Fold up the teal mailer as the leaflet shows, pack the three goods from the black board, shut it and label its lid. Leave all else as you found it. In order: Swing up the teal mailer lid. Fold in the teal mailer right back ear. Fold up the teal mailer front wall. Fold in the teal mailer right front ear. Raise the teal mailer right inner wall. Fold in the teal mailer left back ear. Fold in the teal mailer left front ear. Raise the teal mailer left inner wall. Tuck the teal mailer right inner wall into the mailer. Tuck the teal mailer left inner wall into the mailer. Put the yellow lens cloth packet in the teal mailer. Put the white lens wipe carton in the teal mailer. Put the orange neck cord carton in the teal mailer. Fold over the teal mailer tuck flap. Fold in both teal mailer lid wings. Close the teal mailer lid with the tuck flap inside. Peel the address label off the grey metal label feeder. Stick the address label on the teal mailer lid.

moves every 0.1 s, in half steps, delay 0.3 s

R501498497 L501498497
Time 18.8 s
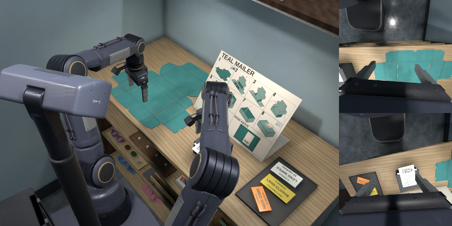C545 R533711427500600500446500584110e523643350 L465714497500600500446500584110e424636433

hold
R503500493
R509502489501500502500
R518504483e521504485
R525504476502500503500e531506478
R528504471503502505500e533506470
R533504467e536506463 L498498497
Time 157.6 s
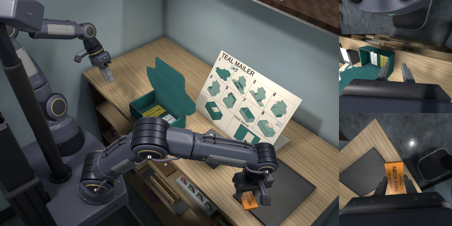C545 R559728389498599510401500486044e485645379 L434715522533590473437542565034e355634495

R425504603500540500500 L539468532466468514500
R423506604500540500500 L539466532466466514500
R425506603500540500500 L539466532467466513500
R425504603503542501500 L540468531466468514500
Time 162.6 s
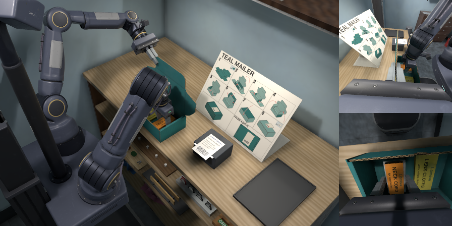C545 R492754493508599506436500577055e483646428 L486698529555550433423500437002e388648530

R501490497
R499468498
R480454502504500495535
R433458515511500485500
R405474514515500483500
R423490494509500489500
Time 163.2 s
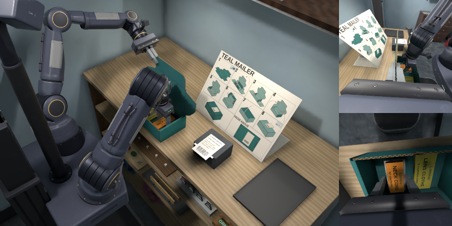C545 R491749493508599507436500577055e481644425 L486698529555550433423500437002e388648530

R462500480
R485502486
hold
hold
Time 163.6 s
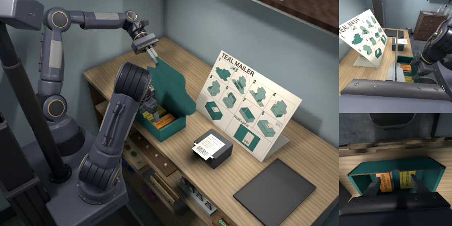C545 R476745494518597514436500577090e471639424 L486698529555550433423500436002e388648530

hold
hold
L499498496
L501498494
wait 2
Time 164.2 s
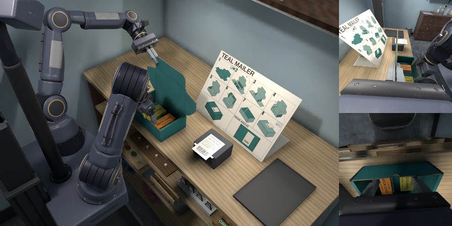C545 R475745493518597514436500577090e471639424 L486698528555550433423500437002e388648530

hold
R495498493 L493498490511500488500
R492498491502500499500 L489498484522500473500
R493498493 L482502481539500451500
L483504482552500435500
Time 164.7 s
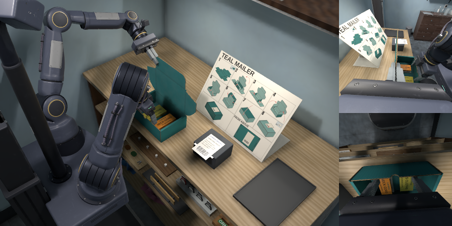C545 R475745493518597514436500577090e471638424 L487698528555550434423502437002e387647529

L484508487556500433500
L488508489552500435500
L489510491549500440500e461504503
L492512491546500444500
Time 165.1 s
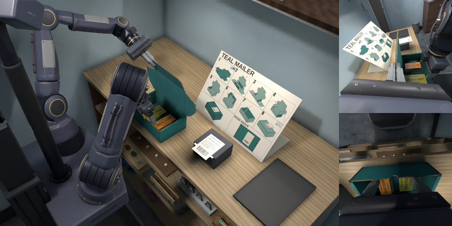C545 R474745492518597515437500577090e470638423 L483699524573544448432548445002e374642523

L493512493543500446500
L495514493545500445500
L498514497546500444500
L498516497548500443500
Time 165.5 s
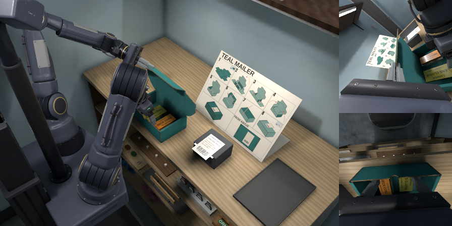C545 R474745492518597515437500577090e470638423 L481702523589524460462587469002e368644525

L500518500552500438500
L503520501556500430500
L504516502550498439500
L503510501537498455500
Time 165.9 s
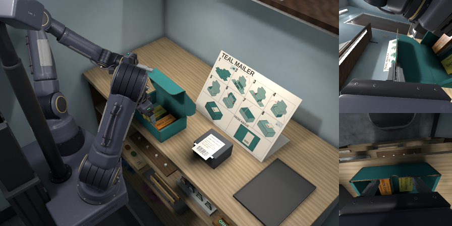C545 R474745492518597515437500577090e470638423 L480706522593499464502600502002e369656539

L501500497509500489500
L497490495481500525500
L495480493461500549500
L497476492451500560500
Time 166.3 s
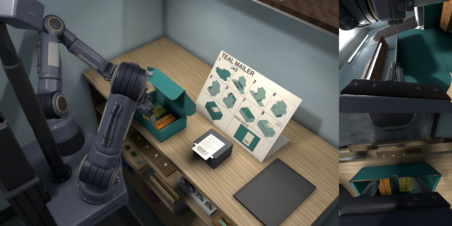C545 R474745492518597515437500577090e470638423 L481710523589475461538587530002e373668550

L499476496450500561500
L502478499454500556500
L503480501457500554524
R499486498 L501486502468498539500
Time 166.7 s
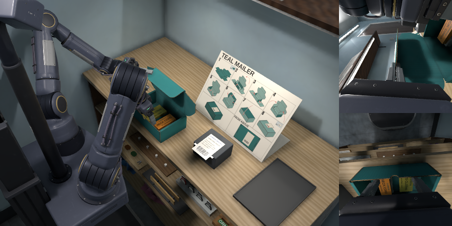C545 R473745492518597515437500577090e470638423 L480706522593499464502600502002e368651534

R498466497500500500485 L500492500485498517500
R496454473501502504500 L491494501493500507500
R493452437501506512500 L480492506491500508540
R518462405503510522500 L464482518486500515540
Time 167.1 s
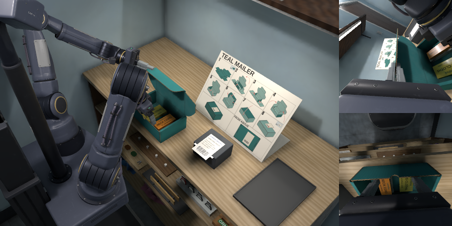C545 R473743492518597514436500577090e470637421 L481702523590520462469592475017e368644525

R561478390504514534500 L445470533480500524535
R587490387504518541500 L447476551472508526500
R594492387504518541500 L464492568461518524500
R590488412505520543500 L482510583455524519500
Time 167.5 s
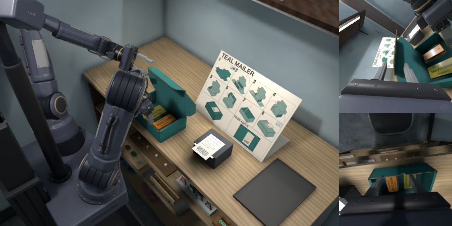C545 R476734477507599515441492580075e470635399 L475700526588525460461586467061e364640519

R589484442504522548500 L491518589452528518500
R585480478504524555500 L503528578450530520500
R582474509506528561500 L516540566449530521500
R578470529506530566500 L536552541450528522500
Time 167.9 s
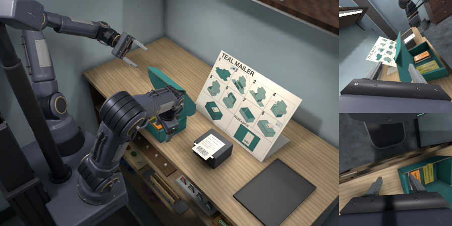C545 R496732456478595521460472587075e473637389 L468699542577525441442565452075e371651535

R574468534506530566500 L550560519449526525500
R575468536506530566500 L543546502463520520500
R576468540508530568500 L520522498482508510500
R565468545508530565500
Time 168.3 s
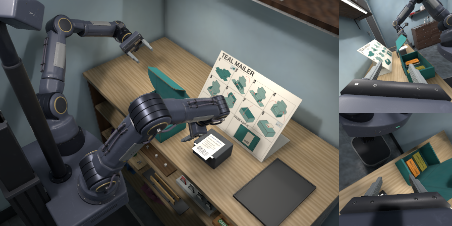C545 R516725460439571536501456590075e494648399 L475711555555507417419529449075e389676553

R554468558508530568500
R540472569506528566500
R528474580507528563500
R515480567504522548500
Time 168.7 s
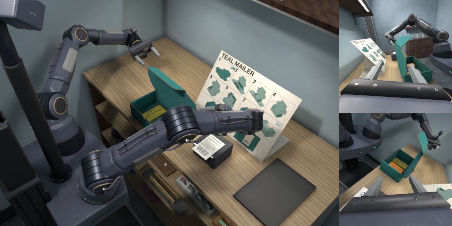C545 R530718468424538553537460583075e511668405 L477714555552503415416521450075e394682555

R503490537501510526500
R499496516500504510500
hold
hold
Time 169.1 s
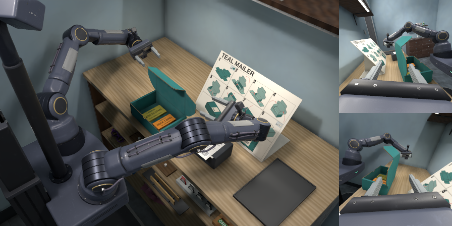C545 R536714482426505567564477573075e517679408 L477714555552503415416522450075e394682555

hold
R497498499
hold
R497498499
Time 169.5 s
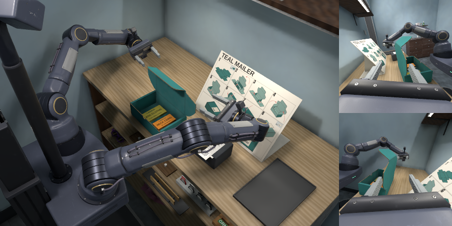C545 R536714483426504567565478573075e517679408 L477714555552503415416522449075e394682555

R496498501
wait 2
L501498497
R493500505501502502500 L508498490500502500500
R488500511 L515498483
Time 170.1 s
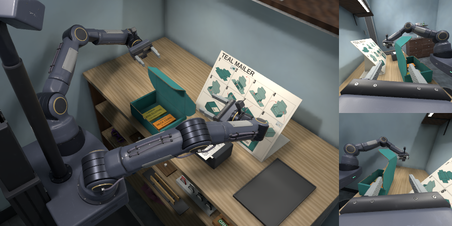C545 R536713483426504567565478573075e517679408 L477714555552503415416522449075e394682555

R486500512500502500500 L518500480500502500500
R486498512500504500500 L518500480500502500500
R487498509 L512500482
R486498505 L504498485
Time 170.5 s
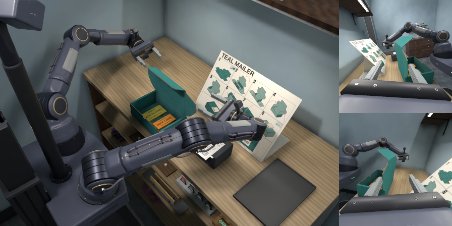C545 R534714485427503568566478572075e516678409 L480714552551503414416521451075e396682554

R487500502 L499498488
R487502499 L497500488
R481502496 L493500483
R474502491 L487502477
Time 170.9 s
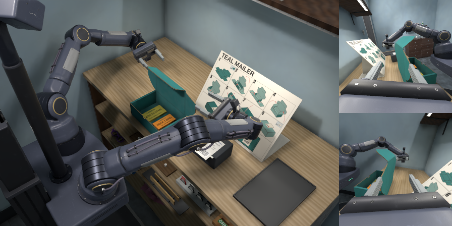C545 R532714487428503569567479571075e515676408 L482714549551503414415521451075e396681554

R466502489 L484502470
R460502491 L482500464
R455502495 L485500457
R453502498 L487500453
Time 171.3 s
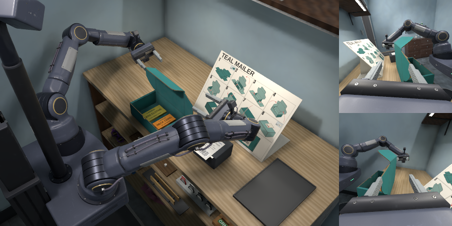C545 R527714484427503569567479571075e514673406 L479714546550503413415521452075e393678553

R453500503 L493500454
R457500508 L498498455
R459498514 L504498456
R464498518 L509498460
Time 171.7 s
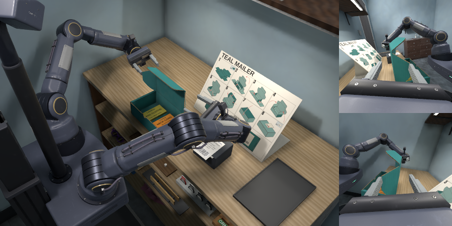C545 R518714483427503569567479571075e511667403 L476714537550503414415521451075e389672551

R468498520 L512498465500500500500
R475498520 L513498469
R484498511 L509498482
R493498505
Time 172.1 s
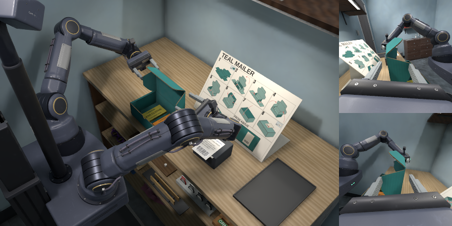C545 R510714487428503569567479571075e508664404 L478714529550503414415521451075e389669549

hold
hold
R492502496505504494493 L494502492506496491494
R486504490514506485492 L489504484512492482492
R475510481524506474500 L477510477520494472500
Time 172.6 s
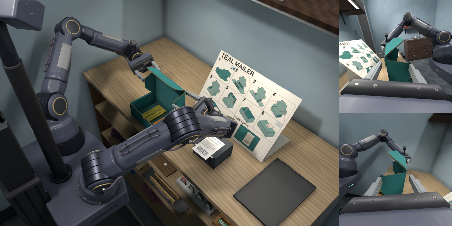C545 R509714489428503569567479571075e508663404 L479714527550503414415521451075e390669549

R467518474530502462500 L469518473528498464500
R460528469536500453500 L463528467536500453500
R459536468541500447500 L459536465541500447500e460506506
R462546470545500445500 L462546470545500445500
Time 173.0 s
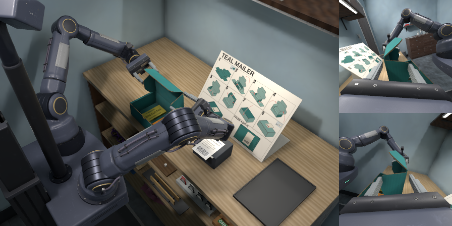C545 R505716486431504572565460565068e506661400 L476716523554504416422540452067e384667548

R467548474541498447500 L469548475548502446495
R482532481522494461500 L485536493556508454500
R495512486499490477500 L501520512561512465506
R500502490488490486500 L505512514545508474500
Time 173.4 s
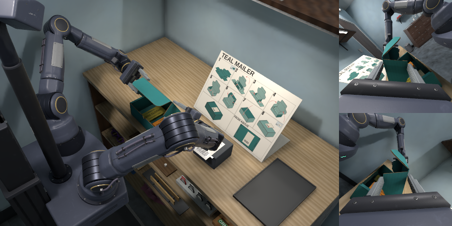C545 R497725480433508574541421545067e506661394 L468725517557508418447579471062e376669550

R498498494483494497497 L502510506519502482500
R490490490470502516500 L500514500
R483480485455510533500 L499514498501500497500
R483474485448508545500 L499514498
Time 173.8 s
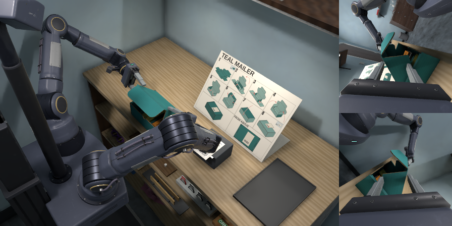C545 R496728477431519570525416548067e503658395 L467729518556523421468595505069e375667549

R488472489449504552500
R493472493448500558500
R495472496447500561500
R500474500448500562500
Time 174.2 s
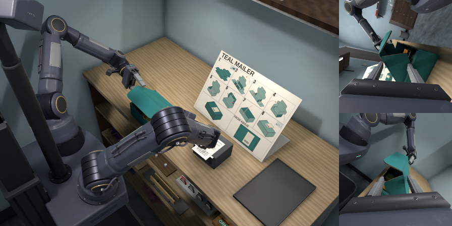C545 R492723474427522565549451572064e499653396 L467730518557521420472596505067e375668550

R503476501453500559500
R500484500467500540500
R500492500485500520500
R499496498496500508500
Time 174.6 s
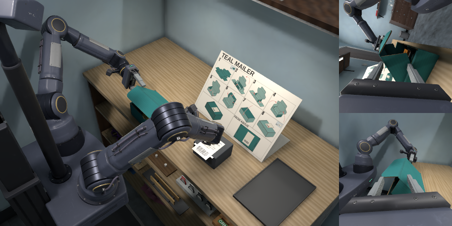C545 R492718474420512558559501581064e501655401 L467730518557521420472596505067e375668550

R499498498
hold
hold
R493502500502508496500
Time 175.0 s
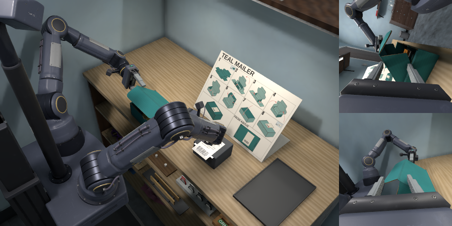C545 R492717474418507557557519580064e502656402 L467730518557521420471596505067e375668550

R488504501503516493500
R486502505499520496500
R488502511498524497500
R494502512498532494500
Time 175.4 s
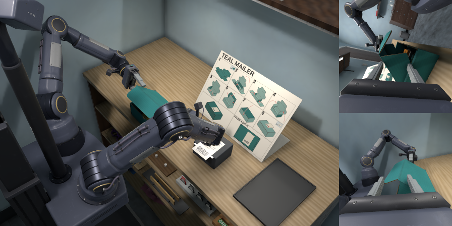C545 R491717474422508562562516576064e500654400 L467730518557521420471596505067e375668550

R496504508500538490500
R498508504507526485500
R501512502514510481500
R505514504516502477500
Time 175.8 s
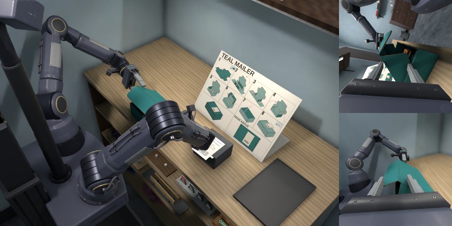C545 R489718477439512578579514560064e494649395 L467730518557521420471596505067e375668550

R505516504517500479500
R510520508515498480500
R515524511513500484500
R518526512508500490500
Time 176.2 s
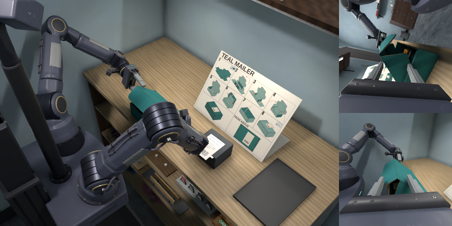C545 R490721478444512582582495556064e495650394 L467730518557521420472596505066e375668550

R515528511
R509524506504500495500
R502520499509502489500
R495518493514502481500
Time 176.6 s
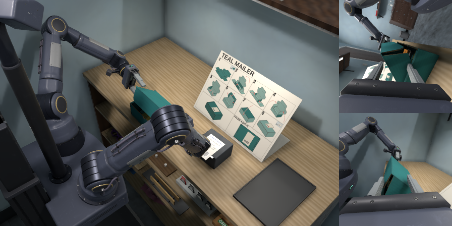C545 R493726480444511582581485557064e501655397 L467730518557521420472596505066e375668550

R492520491517500479500
R489520491517500479500
R489516491513500484503
R490510492504500495500
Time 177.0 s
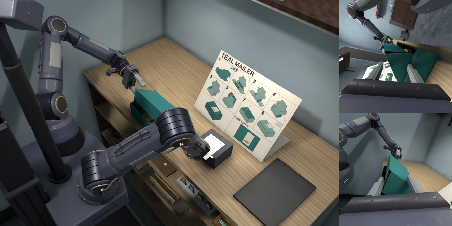C545 R493731480446509584579470554065e504658397 L467730518557521420472596505066e375668550

R489508491493500507506
R485506486486496512500
R478506479483492514500
R477508477481492518503
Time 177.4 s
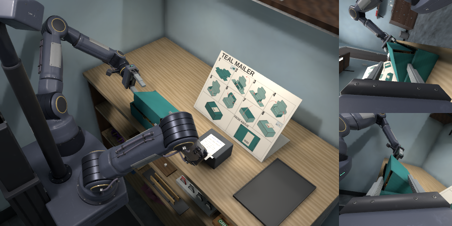C545 R491733478446508584577464553072e505660396 L467730518557521420472596505066e375668550

R478510481480496521506
R481512486482498517500
R484516487485500510500
R487518487486500505500
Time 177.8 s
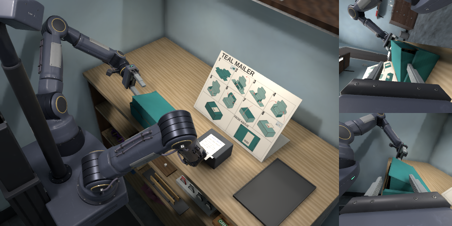C545 R487735474442511581578481559078e504658396 L467730518557521420472596505066e376669550

R489518491487500502500
R494514495
R498508497497500502500
hold
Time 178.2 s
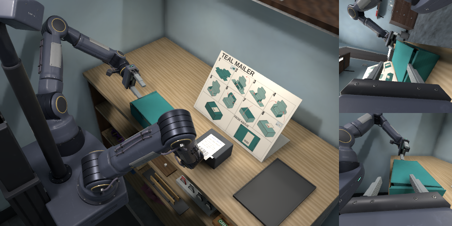C545 R484739472442516580579490560078e503658397 L467730518557521420472596505066e375669550

hold
hold
R503480493497500499482 L498488501502498503460
R507462478499500496500 L500470500501496509460
R515458437511506473500 L507470493500480532460
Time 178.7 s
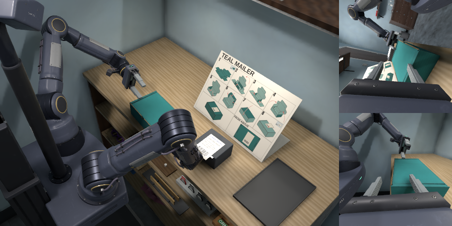C545 R484740472442516580579491560078e504658397 L467730518557521420472596505066e375669550

R527464399520514452500 L516482489500462556460
R542472388524518440500 L521490485501454569460
R553482401525518434500 L522494490500454570462
R561492422525516434500 L522496492500454568500
